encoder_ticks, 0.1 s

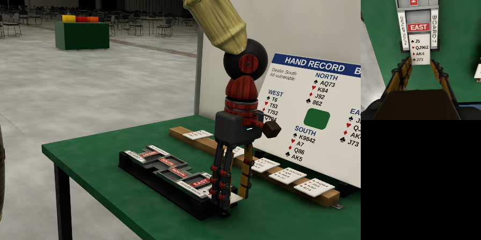R joints 43 46 26 70 0 38 -131, 528 -458 922, 0 0 -100, 100 -3 0, 56. Torso joints 388. Base. Camera -21 -907 1290, 63 72 -29, 76 -65 4
2534,2568,2347,2848,2048,2476,560,56,388,0,0,2048

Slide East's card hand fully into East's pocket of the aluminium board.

2530,2562,2351,2856,2049,2471,563,50,388,0,0,2048
